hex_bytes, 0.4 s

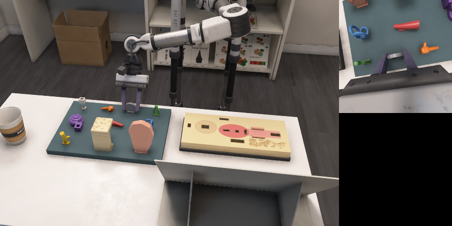R -141 769 921, -8 84 -54, -99 0 13, 41. Base. Camera 813, 0 65 76, 100 0 0

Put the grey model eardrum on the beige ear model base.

85A8007747F1800818B94800800800
